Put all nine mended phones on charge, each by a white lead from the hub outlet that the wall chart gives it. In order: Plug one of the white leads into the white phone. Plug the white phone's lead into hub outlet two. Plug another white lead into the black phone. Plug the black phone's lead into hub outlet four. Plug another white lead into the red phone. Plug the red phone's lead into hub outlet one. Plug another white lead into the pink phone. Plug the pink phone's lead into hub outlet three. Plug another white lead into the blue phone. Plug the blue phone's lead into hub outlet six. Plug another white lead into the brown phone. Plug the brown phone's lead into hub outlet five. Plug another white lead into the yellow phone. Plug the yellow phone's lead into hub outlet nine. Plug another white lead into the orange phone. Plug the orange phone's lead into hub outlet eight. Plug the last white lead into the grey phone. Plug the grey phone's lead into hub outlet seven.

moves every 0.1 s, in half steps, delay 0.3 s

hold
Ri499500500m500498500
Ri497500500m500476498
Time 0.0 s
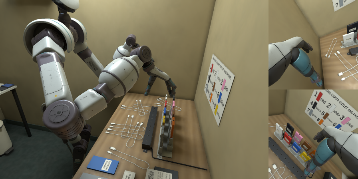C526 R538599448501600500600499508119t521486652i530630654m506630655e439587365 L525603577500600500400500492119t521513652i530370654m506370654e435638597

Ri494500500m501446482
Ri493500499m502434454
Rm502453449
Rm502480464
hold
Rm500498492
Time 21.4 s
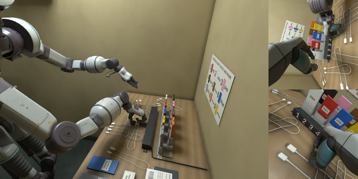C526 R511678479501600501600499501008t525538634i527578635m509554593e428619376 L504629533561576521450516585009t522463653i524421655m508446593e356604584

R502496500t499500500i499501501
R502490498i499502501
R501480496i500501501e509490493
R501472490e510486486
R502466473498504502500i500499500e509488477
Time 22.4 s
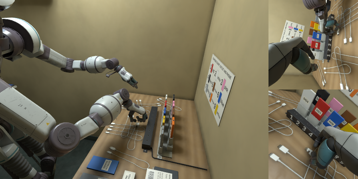C526 R512669471501600500600499499009t524538633i526579636m509554593e429616368 L504629533561576521450517585009t522463653i524421655m508446593e356604584

hold
hold
hold
hold
hold
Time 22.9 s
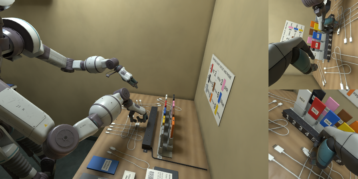C526 R512668469500600501600500497009t524538633i526579636m509554593e429616367 L504629533561576521450517585009t522463653i524421655m508446593e356604584

hold
hold
hold
hold
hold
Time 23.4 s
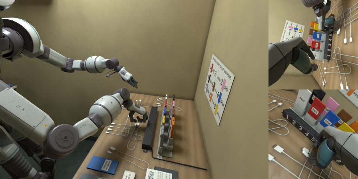C526 R512668469500600500600500497009t524538633i526579636m509554593e429616367 L504629533561576521450516585009t522463653i524421655m508446593e356604584

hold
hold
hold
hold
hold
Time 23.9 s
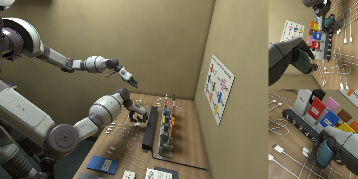C526 R512668469500600500600500497009t524538633i526579636m509554593e429616367 L504628533561576521450516585009t522463653i524421655m508446593e356604584

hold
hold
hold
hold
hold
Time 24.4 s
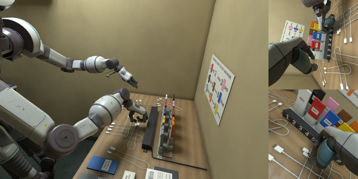C526 R512668469500600500600500497009t524538633i526579636m509554593e429616367 L504629533561576521450516585009t522463653i524421655m508446593e356604584

R500504514
R496510531
R493514548500500498500
R492518558500502498500e502502552
R493524550e501502546
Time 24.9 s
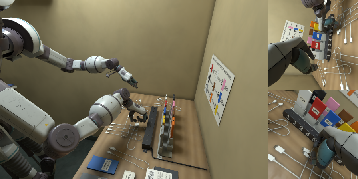C526 R511669472500600501600500497009t524538633i526579636m509554593e429616370 L504628533561576521450516585009t522463653i524421655m508446593e356604584

R497526535
R500528516
R506522501
R506514489
R504508485
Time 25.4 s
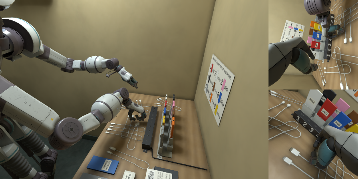C526 R510676483500600500600500496009t524538633i526579636m509554593e429618381 L504629533561577521450516585009t522463653i524421655m508446593e356604584

R502502486500498498500
R496502488500496498500
R491500491500492500500
R489500494500488500500
R492500497500488500500
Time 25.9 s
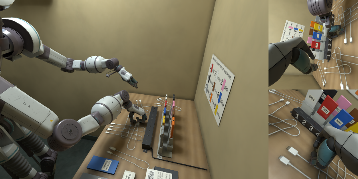C526 R511678480501600500600499498009t524538633i526579636m509554593e428618378 L504629533561577521450516585009t522463653i524421655m508446593e356604584

R492500499500492502500
R496500501500496502500
hold
hold
hold
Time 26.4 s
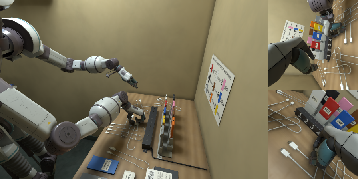C526 R509678479501600500600499506009t524538633i526579636m509554593e428618374 L504628533561576521450516585009t522463653i524421655m508446593e356604584

R501500504
R503500508
R507500509
R509500509
R511500504e509492505
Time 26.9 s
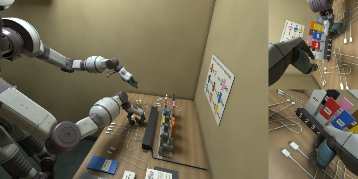C526 R509678480500600500600500506009t524538633i526579636m509554593e428618375 L504628533561576521450516585009t522463653i524421655m508446593e356604584

R510500501
R507500493
R503500490
R500500486
R498500484
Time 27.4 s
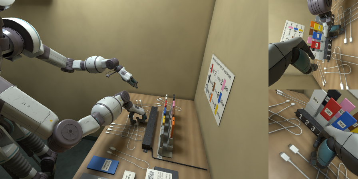C526 R511678481500600500600500506009t524538633i526579636m509554593e429617377 L504629533561577521450516585009t522463653i524421655m508446593e356604584

R498500484
R498502488
R499504492
R499504496
hold
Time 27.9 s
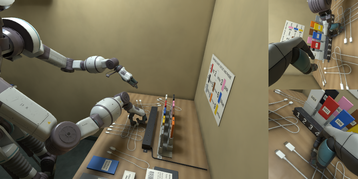C526 R511678477501600500600499506009t524538633i526579636m509554593e429617373 L504628533561576521450517585009t522463653i524421655m508446593e356604584

Rt501500500
hold
hold
Rt500503500i500497500
Rt500505500i501495500
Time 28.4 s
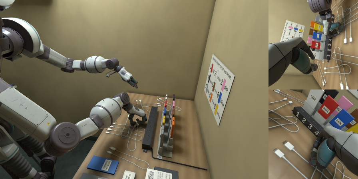C526 R511678477501600500600499506008t524538633i526579635m509554593e428618373 L504629533561577521450516585009t522463653i524421655m508446593e356604584

hold
Rt500503500i501495501
Rt500499499i500499500m500500499
Rt500502498i500497498m500500497
Rt501506497i501495497m500499496
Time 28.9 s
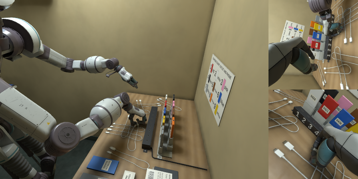C526 R511678477501600500600499506002t525541634i527574635m509554593e428618373 L504629533561576521450516585009t522463653i524421655m508446593e356604584

Rt501507497i501495497m500500496
Rt501507498i501494498m500500496
R500496500m500500496
R500488500m500500496
R500478500t500507497i501493497m500500496
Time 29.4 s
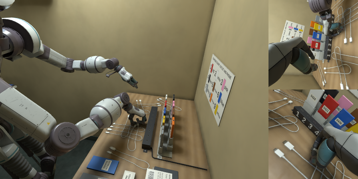C526 R511678477500600500600500506002t525542633i527573634m509554588e428618373 L504629533561576521450516585009t522463653i524421655m508446593e356604584

R500462500502500500500m500500496
R499444496506500499500e511484478
R500422488512500502500i501492497m500500497
R499402480523502503500
R496388472533502503500m500501498e494490430
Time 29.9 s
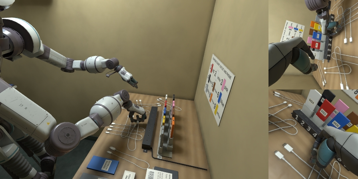C526 R511670476501600502600499506001t524542633i527573635m509554582e430616370 L504628533561576521450517585009t522463653i524421655m508446593e356604584

R495380462543502504500e484492415
R496376458551502505500e473496409
R494380456555500504500e463502410
R493388454557500504500e455508416
R496394456559500504500e451510424
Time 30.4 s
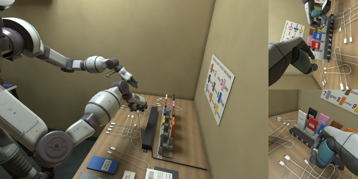C526 R510639469499594535600500504002t524542633i527573636m509555579e427613351 L504628533561576521450517585009t522463653i524421655m508446593e356604584

R496400458561500503500e448514435
R494406460561500503500e448516445
R495414464561500503500e447520457
R497416468561502503500e449522469
R496420472561502503500
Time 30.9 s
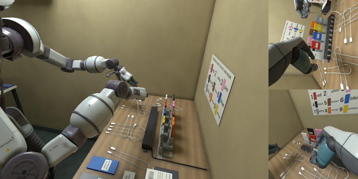C526 R507609460496563578600500505002t524542633i527573636m509555579e414616332 L504629533561577521450517585009t522463653i524421655m508446593e356604584

R496424474559500502500
R499424478553500502500
R499422480545500502500
R498424486533500501500
R499430490518502501500
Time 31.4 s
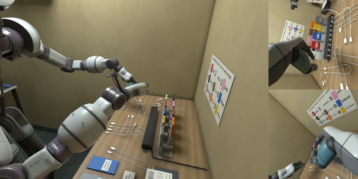C526 R506585453495516599600500505002t524542633i527573636m509555579e403622327 L504628533561576521450517585009t522463653i524421655m508446593e356604584

R499438494
R502450498504500499500
R500458500t502507498i501492496m500501499
R500460500
R500460500
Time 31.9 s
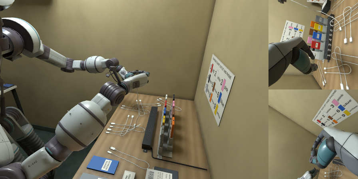C526 R506566450496500600600500504002t524542633i527573636m509555579e405621328 L504628533561576521450517585009t522463653i524421655m508446593e356604584

R500462500
R502462500
R502462500
R500456500
R500442500
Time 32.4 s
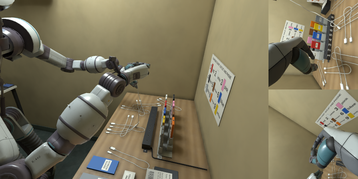C526 R506556450496500600600500504002t524542634i527573636m509556578e410619330 L504629533561576521450516585009t522463653i524421655m508446593e356604584

R500424500
R500406500e549458505
R500392500
R502386500
R502388500
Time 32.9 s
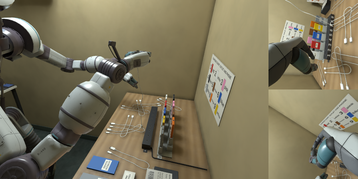C526 R506537450496499600600500504002t524542634i527573636m509556578e419612331 L504628533561576521450516585009t522463653i524421655m508446593e356604584

R500400500
R500422500
R500448500
R500472500
R500488498
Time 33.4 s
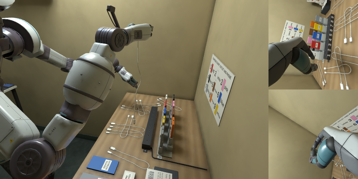C526 R506510450495500600600500505002t524542634i527573636m509556578e433597335 L504629533561576521450516585009t522463653i524421655m508446593e356604584

hold
R500500500
hold
hold
hold
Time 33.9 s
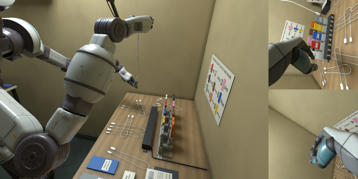C526 R506506450496500600600500504002t524542634i527573636m509556578e435595336 L504629533561577521450516585009t522463653i524421655m508446593e356604584

hold
hold
hold
hold
hold
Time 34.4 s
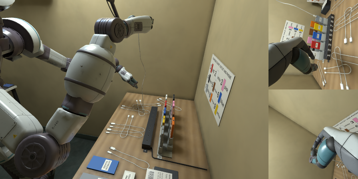C526 R506506450496500600600500504002t524542634i527573636m509556578e435595336 L504628533561576521450516585009t522463653i524421655m508446593e356604584

hold
hold
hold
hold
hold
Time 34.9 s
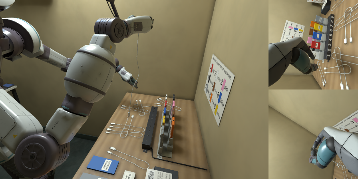C526 R506506450496500600600500504002t524542634i527573636m509556578e435595336 L504629533561576521450516585009t522463653i524421655m508446593e356604584

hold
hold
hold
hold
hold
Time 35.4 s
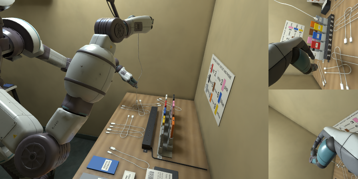C526 R506506450496500600600500504002t524542634i527573636m509556578e435595336 L504629533561576521450516585009t522463653i524421655m508446593e356604584

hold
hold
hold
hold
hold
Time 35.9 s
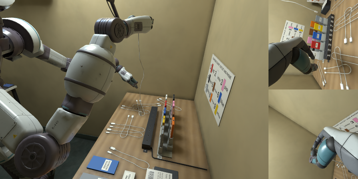C526 R506506450496500600600500504002t524542634i527573636m509556578e435595336 L504629533561576521450516585009t522463653i524421655m508446593e356604584

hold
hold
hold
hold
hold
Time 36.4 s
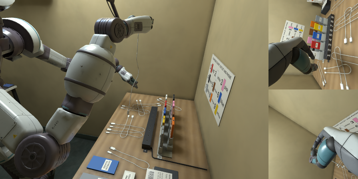C526 R506506450496500600600500504002t524542634i527573636m509556578e435595336 L504629533561576521450516585009t522463653i524421655m508446593e356604584

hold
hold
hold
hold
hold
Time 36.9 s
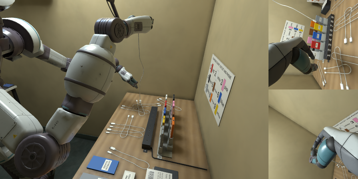C526 R506506450496500600600500504002t524542634i527573636m509556578e435595336 L504629533561576521450516585009t522463653i524421655m508446593e356604584

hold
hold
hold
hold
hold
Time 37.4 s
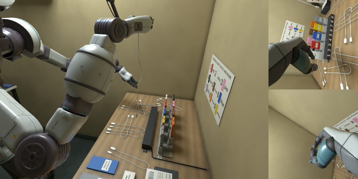C526 R506506450496500600600500504002t524542634i527573636m509556578e435595336 L504629533561576521450516585009t522463653i524421655m508446593e356604584

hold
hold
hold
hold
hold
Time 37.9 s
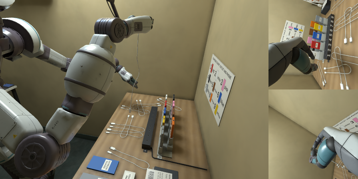C526 R506506450496500600600500504002t524542634i527573636m509556578e435595336 L504629533561576521450516585009t522463653i524421655m508446593e356604584

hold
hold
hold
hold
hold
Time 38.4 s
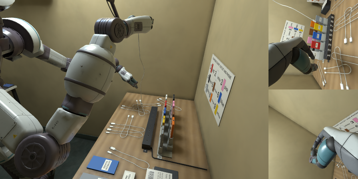C526 R506506450496500600600500504002t524542634i527573636m509556578e435595336 L504629533561576521450516585009t522463653i524421655m508446593e356604584

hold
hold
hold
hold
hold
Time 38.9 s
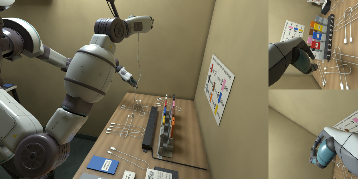C526 R506506450496500600600500504002t524542634i527573636m509556578e435595336 L504629533561576521450516585009t522463653i524421655m508446593e356604584

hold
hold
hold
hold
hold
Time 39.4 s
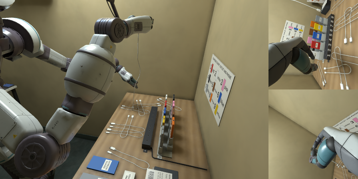C526 R506506450496500600600500504002t524542634i527573636m509556578e435595336 L504629533561576521450516585009t522463653i524421655m508446593e356604584

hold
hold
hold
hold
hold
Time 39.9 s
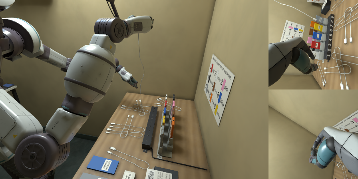C526 R506506450496500600600500504002t524542634i527573636m509556578e435595336 L504629533561576521450516585009t522463653i524421655m508446593e356604584

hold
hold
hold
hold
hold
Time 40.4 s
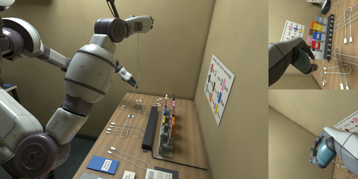C526 R506506450496500600600500504002t524542634i527573636m509556578e435595336 L504629533561576521450516585009t522463653i524421655m508446593e356604584

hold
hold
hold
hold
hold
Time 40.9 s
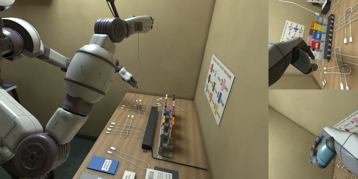C526 R506506450496500600600500504002t524542634i527573636m509556578e435595336 L504629533561576521450516585009t522463653i524421655m508446593e356604584

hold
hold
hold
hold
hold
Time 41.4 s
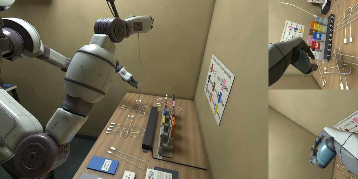C526 R506506450496500600600500504002t524542634i527573636m509556578e435595336 L504629533561576521450516585009t522463653i524421655m508446593e356604584

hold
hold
R495504497 L494502489
R489512494500498500500t503507497i502492495 L484504476500502500500
R478522489500496500500 L467506456500504500500
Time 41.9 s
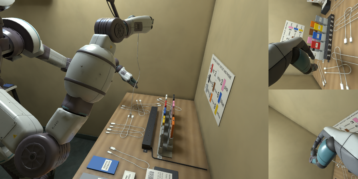C526 R506506450496500600600500504002t524542634i527573636m509556578e435595336 L504629533561576521450516585009t522463653i524421655m508446593e356604584

R470528486500494500500 L455508438500506498500
R461536481500492500500 L444510423500506500500e473528484
R457540480500490500500 L439512414500506500500
R456542478500490500500 L436514408500508500500
R457544480500490500500 L436516406500508500500
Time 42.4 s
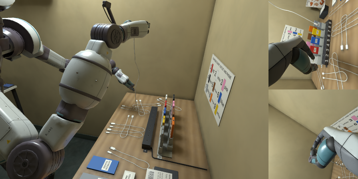C526 R499513447492500600600500508002t526541634i527572635m509556578e428600331 L494631519562576518453517587009t522463653i524421655m508446593e351608582

R457544480500490500500 L436514410500508500500
R457544480500490500500 L436514410500508500500
R457544480500490500500 L434514409500508502500e480542462
R457544480500490500500 L434512409500508502500e480546458
R459548482500490500500 L436514408500508500500
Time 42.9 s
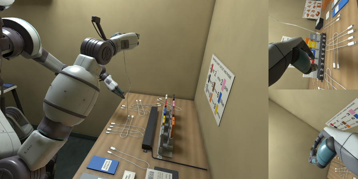C526 R487525442484500599599500516002t526541634i527572635m509556578e415607321 L477634494564576514460517590009t522463653i524421655m508446593e344618575

R463552483500490500500t500507497 L438516408500508500500
R472556488500492500500 L447518411500508500500
R483560492 L457526413500506500500
R491558495 L478538416500504500500
R498550498500498500500 L500548419
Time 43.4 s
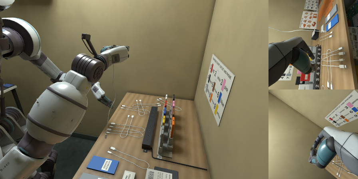C526 R476538437476500597597500524002t526541634i527572635m509556578e401613314 L460638469564576510467517593009t522463653i524421655m508446593e339630562

R500538500 L518554431500502502500
R502528502 L526552444e516532441
R502516502 L523538460
R500512500 L515524476
L506510489
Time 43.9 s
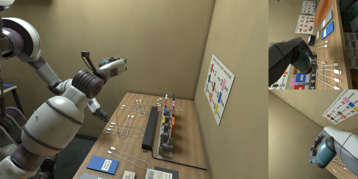C526 R475550436475500597597500525002t526541634i527572635m509556578e393619313 L461651449564576509468516593009t522463653i524421655m508446593e342641544

hold
hold
hold
L509512509503498495500
L518526516509494491500
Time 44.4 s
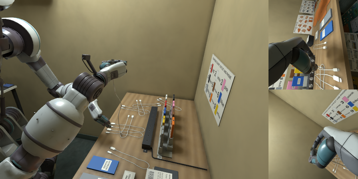C526 R475552436475500597597500525002t526541634i527572635m509556578e392619313 L463654445564576508468516594009t522463653i524421655m508446593e343643540

L529544522516488484500
L540556525521484481500
L539562504518486483500
L536554483510490488500
R500500500 L533544475
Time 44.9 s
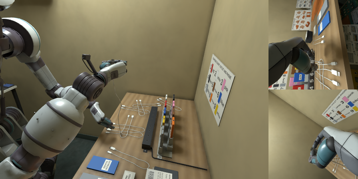C526 R475552436475500597597500525002t526541634i527572635m509556578e392619313 L469663450570568521462510592009t522463653i524421655m508446593e339646535

L531530477504498497500
L529516490
L526508500
L521502505
L513502504
